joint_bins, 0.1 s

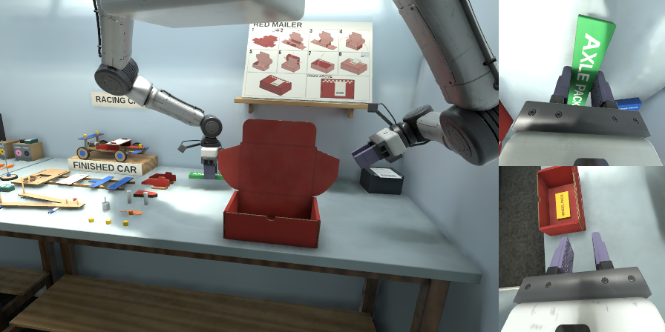R joints 12 34 -25 89 90 -90 86, 393 -215 197, -31 75 -59, 92 38 0, 33. L joints 27 44 -68 88 46 -64 -15, 396 287 56, 0 0 -100, 87 49 0, 34. Torso joints 587. Base. Camera -441 -357 395, 83 48 -28, 51 -86 4

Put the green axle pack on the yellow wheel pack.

128 128 128 128 128 128 128 90 121 133 126 144 119 125 138 86 128 128 128 128
